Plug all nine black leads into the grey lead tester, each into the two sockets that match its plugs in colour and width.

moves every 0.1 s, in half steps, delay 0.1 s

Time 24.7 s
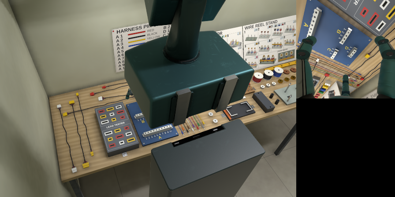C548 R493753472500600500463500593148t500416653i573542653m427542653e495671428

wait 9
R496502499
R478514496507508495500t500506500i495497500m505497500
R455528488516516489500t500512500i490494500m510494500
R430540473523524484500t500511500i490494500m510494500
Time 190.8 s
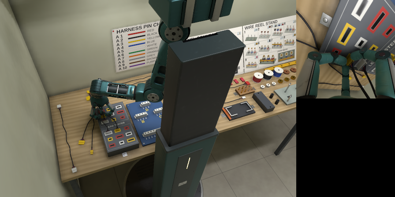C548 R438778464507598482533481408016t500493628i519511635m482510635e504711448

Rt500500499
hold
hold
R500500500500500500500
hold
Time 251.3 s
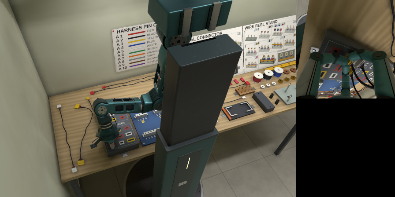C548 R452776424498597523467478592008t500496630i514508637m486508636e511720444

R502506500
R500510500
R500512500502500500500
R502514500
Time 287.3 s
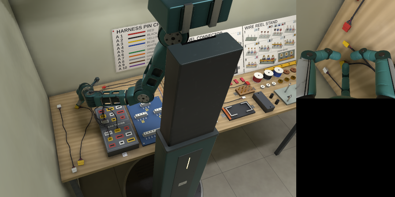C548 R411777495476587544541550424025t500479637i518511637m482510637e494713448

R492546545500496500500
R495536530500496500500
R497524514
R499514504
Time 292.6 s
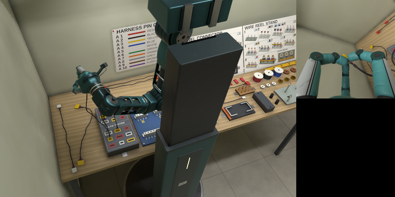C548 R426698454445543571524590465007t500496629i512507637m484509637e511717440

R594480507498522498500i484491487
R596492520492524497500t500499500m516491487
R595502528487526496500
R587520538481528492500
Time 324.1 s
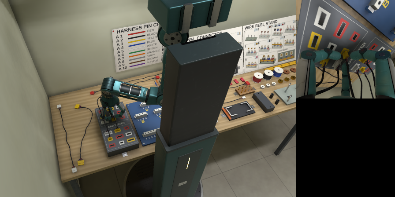C548 R453772457509597476532474409027t500478637i519511637m482511637e519717446

R500500500
hold
Rt500503500i497498500m503498500
R498502502502500502500t500509500i492496500m508496500
Rt500501499i498499499m502499499
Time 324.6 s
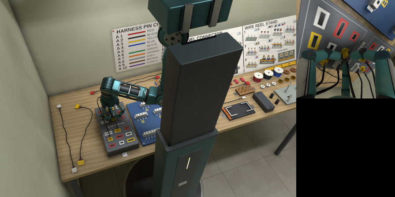C548 R453772457509596475532474409023t500480637i517510637m483510637e518717446

Rt500506496i492495494m508495494
Rt500503500i496498500m504498500
Rt500503501
Rt500502502i503502503m498501503
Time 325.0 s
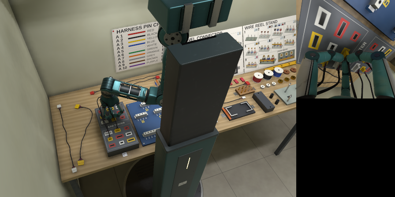C548 R453772457508597476532475409009t500486635i511506635m489506635e519717446

Rt500502499i497498498m503498498
Rt500508494i488493491m512493491
Rt500512491i482490486m518490485
Rt500509494i485491488m515491488
R498500502t500503498i488493491m511493491
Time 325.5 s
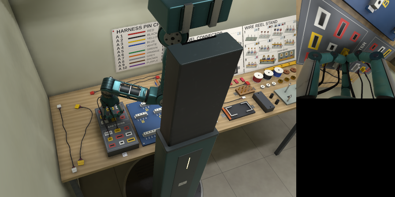C548 R453772457509597476532474409002t500493632i509505635m492505635e519717446

Rt500499501i492496495m507496495
Rt500498501i494497496m505497496
Rt500498501i495497497m504498497
hold
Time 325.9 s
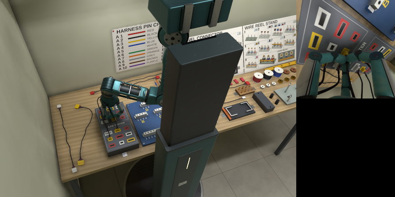C548 R453772457509597476532474409002t500492633i509505635m492505635e519717446

hold
R500506500t500501500i494497496m505497496
R500510500
R500512500t500501499i494496496
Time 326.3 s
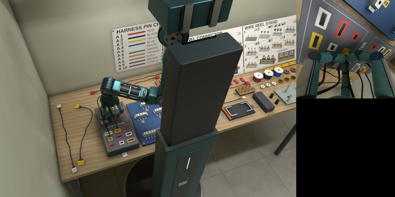C548 R453772458508597476532475409003t500491634i509505635m492505635e519717446

R502514500m506497496
R504514501t500502499i493496497
R504514501t500504498i491495495m509495494
R504514501t500504497m510494493
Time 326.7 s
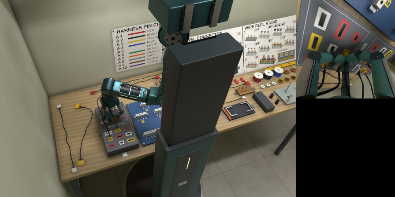C548 R453774457508597476532475409003t500491633i509505634m491505635e519717446

R504516503
R504518503t500503498m509495494
R504520501i491495495m510494493
R504522501t500504497i489494494m511494492
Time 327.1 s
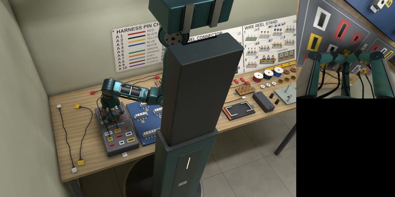C548 R453774457508597476533475409003t500492633i509505633m491505634e519717446

R504524501t500505497i488493493m512493491
R504526503t500506496i487492492m514492490
Rt500508496i485491491m515491489
R502518502t500508495i484491490m516491488
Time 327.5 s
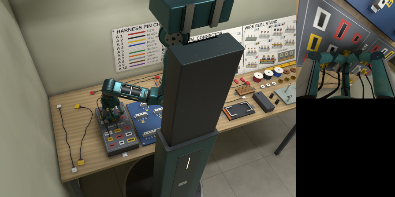C548 R453774457507597476533475409003t500492632i509505632m491505633e519717446

R501510504m517490488
R501502504
R503496505m516491487
R502496502t500507495i485492490m515491488
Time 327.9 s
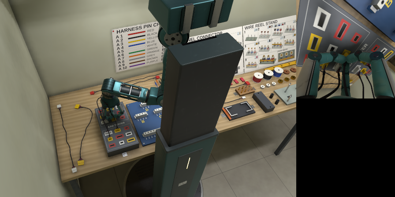C548 R453774457508597476532474409003t500492633i509505633m491505635e519717446

R502498502t500506496i488493491m513492489
Rt500504497i490494493m511494491
Rt500502498i492495494m509495493
Rt500501499i494497496m506496495
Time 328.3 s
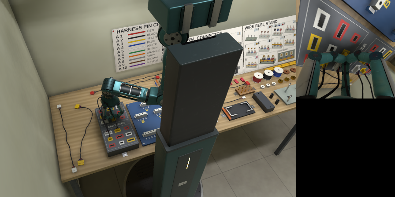C548 R453773457508597476532474409002t500492634i508505635m491505636e519717446

R500500500t500500499i495497497m505497496
R500502498i496498497
R503504494
R503504494i496497497
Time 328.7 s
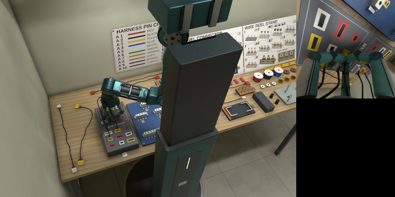C548 R453773457508597476532474409003t500490634i508505635m491505636e519717446

R503506494t500503499i494496496m506496495
R503508496t500503498i493496495m507495494
R502512498m508495494
R500514500i493495495
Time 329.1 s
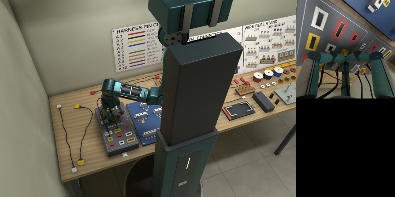C548 R454774457508597476532475409003t500491633i508505634m491505635e520717445

R500514498t500504498i492495494m508494493
R503516496t500505498i491494494m509494493
R502518498i490494493m510493492
R502520498t500506497i489494493m512493491
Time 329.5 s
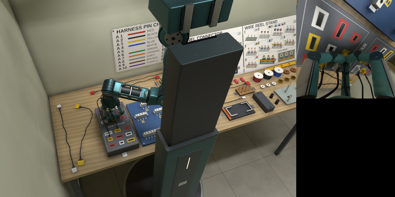C548 R453774457508597476532475409003t500491633i508505633m491505635e520717445

Ri488493492
Rt500507496m513493490
Ri487493491
Rm514492489
Rt500508496
R502516498
R502510498
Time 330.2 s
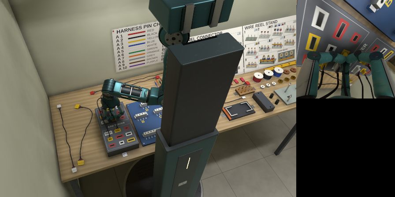C548 R453774457507597476532475409003t500491632i508505633m491505634e520717445

R504506499
R505504497
Rt500507496i488493491m513493490
R505504495t500506496i489494492m512493490
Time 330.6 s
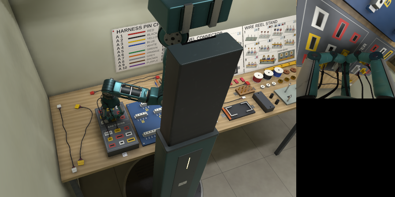C548 R453774457508597476532475409003t500491633i508505634m491505635e520717445

Rt500505497i490494493m511494491
Ri491495493m510494492
R503506496t500504498i491495494m509495493
Ri492495494
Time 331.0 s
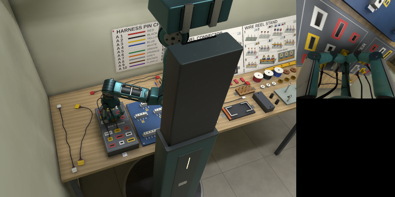C548 R454774456508597476532475409002t500491633i508505634m492505635e520717445

hold
hold
R503506494m508495494
R503506492
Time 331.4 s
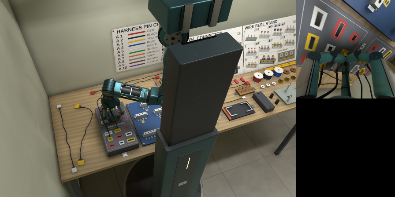C548 R454774456508597476532475409002t500491633i508505634m492505635e520717445

R505508493t500503499
R503510492
R503512492t500504499
R503514494m509495493
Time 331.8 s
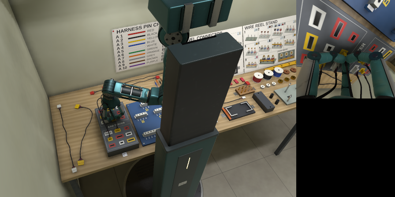C548 R454774456508597476532475409002t500491633i508505634m492505635e520717445

R503516494t500504499i491494493m510494493
R503518496t500505498i490494492m510494492
R503518496i490494493m511494492
R503516496
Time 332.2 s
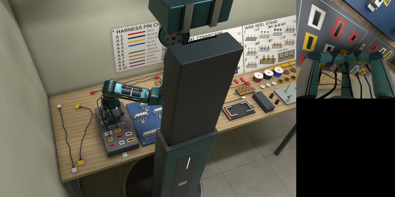C548 R454775456508597477532475409002t500491633i508505634m492505635e520717445

hold
hold
R503512496500500500500t500503499i495497497m506497496
R503512496504500501500t500501500i499500500m501500500
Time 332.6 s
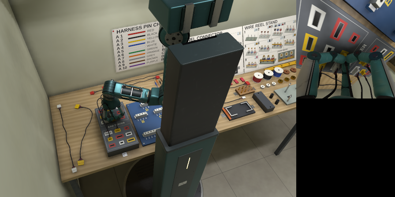C548 R454775456508597477532475409002t500491633i508505634m492505635e520717445

R503512496506498501500t500499500i501500500m499500500
R501510496508498501500t500498500i502501500m498501500
R501508496510500502500t500497501i502501501
R501508496510500502500t500496501i503502501m497502501
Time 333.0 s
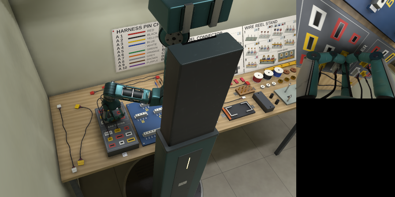C548 R454776456506598481533480408003t500490632i508505633m491505633e522717445

R501506496t500488504i511506503m489507503
R500506498502500500500t500485505i514508504m486508504
R502506498t500484506i514508504
Rt500495503i505503502m497502501
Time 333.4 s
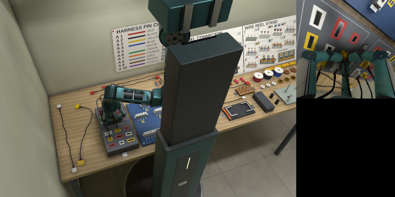C548 R454776456505599486533485407023t500480634i517510635m483510636e523717445

Rt500502500i499500500
Rt500505499m502499500
R500490502494500499500
R497472504483500495500
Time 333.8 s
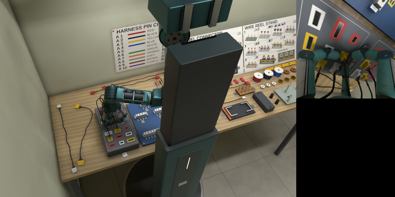C548 R454777456505599486533485407032t500476636i521512636m479512636e523717445

R496464509483500493500
R497472518
R498480532
R499482549500500500500
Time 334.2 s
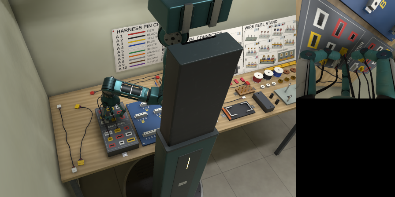C548 R454770457508597477533475409030t500477636i520512636m480511636e520717445

R505480564
R509478575
R512476579
R513470584
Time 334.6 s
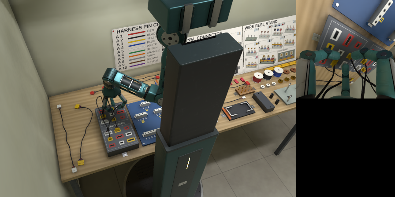C548 R455767470509597477533475409029t500477636i520512636m480511636e518717446

R507468574
R510490536
R503500507
hold
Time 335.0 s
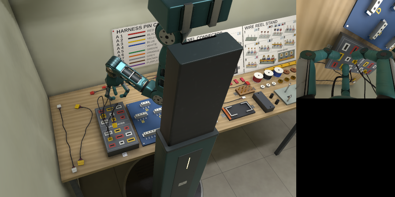C548 R458762483508597477533476409029t500477636i520512636m480511637e515717448

hold
hold
hold
hold
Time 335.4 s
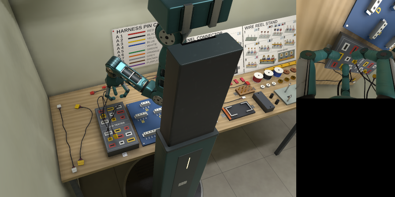C548 R458762483508597477533476409029t500477636i520512636m480511637e515717448

hold
hold
hold
hold
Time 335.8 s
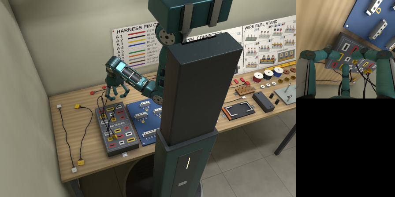C548 R458762483508597477533476409029t500477636i520512636m480511637e515717448

hold
hold
hold
hold
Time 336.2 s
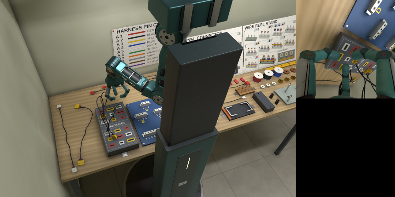C548 R458763483508597477533476409029t500477636i520512636m480511636e515717448

hold
hold
hold
hold
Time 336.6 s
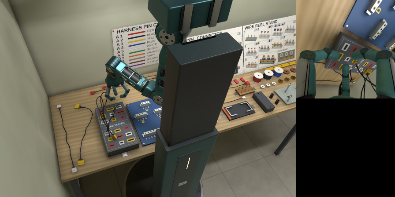C548 R458762483508597477533476409029t500477636i520512636m480511636e515717448

R508496514i499499500m501499500
R515490527t500499500i499500500
R518476544t500503498i495497497m506497497
R515464550500502502500t500501500i498499500m502499500
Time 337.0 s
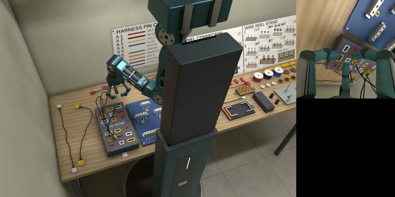C548 R459762486508597477533476409029t500477636i520511636m481511636e514717448

R499460526496518511500t500502500i497498499m503498499
R480460496494534521500t500507497i491495495m509495495
R471456480491544527500t500500501i500500501m501500500
R470450476488550530500t500504498i495497498m505497497
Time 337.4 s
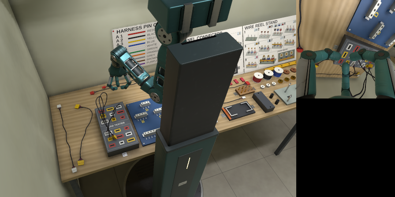C548 R459753491496597474523476406018t500481635i515508634m486508634e513717451

R470448476486552534500t500498502i504502503m495503503
R468450474484552534500
R468452474480550531500i504502503m495503503
R468452474478548533500
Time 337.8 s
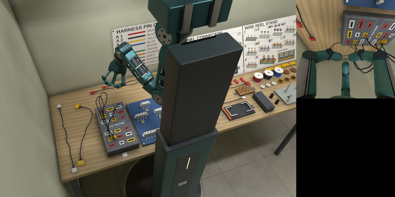C548 R451742486463589473492468406018t500482636i515509635m486508635e516717448

R469456472476548532500
R469458472472548529500
R469464472469548527500
R469468472467548526500
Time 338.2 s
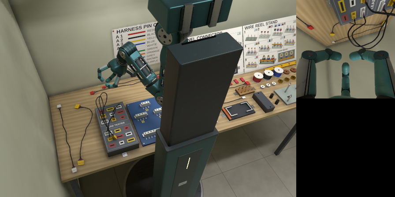C548 R443732480434572478470448420022t500481636i516509637m483510636e520717445

R471472472465546526500
R471476472463546524500
R471478470462544521500
R473480471460544521500
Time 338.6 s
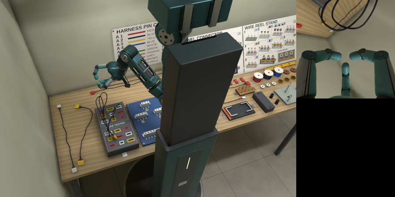C548 R436725474416553489458424450022t500481636i516509637m483510636e524717443

R472482473458544519500
R474486473456542516500
R474486473454540516500
R474486475455538514500
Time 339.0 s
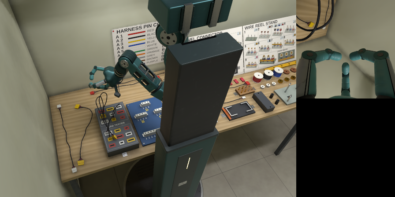C548 R430720468408539504460409491022t500481636i516509637m483510636e527717442

R480490478462532509500
R485492483470524507500
R493494493483512505500
R498498498
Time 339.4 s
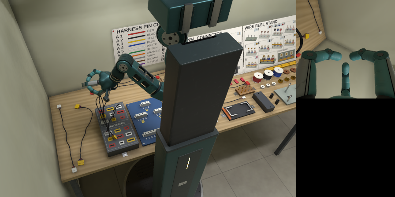C548 R425718463408535516470408526022t500481636i516509637m483510636e527717443

hold
hold
B496500500
B485500500
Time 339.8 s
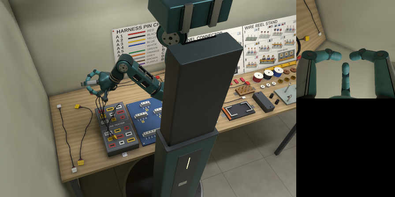C548 R425718463407534516471409529022t500481636i516509637m483510636e527717443

B475500500
B474500500
B484500500
hold
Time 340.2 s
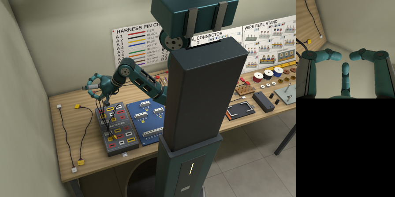C548 R428718455407534516471409528022t500481636i516509637m483510636e530717435

hold
hold
hold
hold
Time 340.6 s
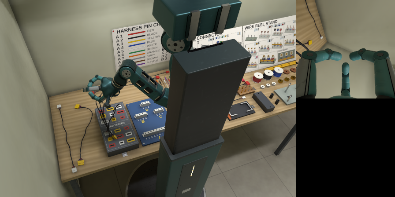C548 R428718455407534516471409529022t500481636i516509637m483510636e531717434

hold
hold
hold
hold
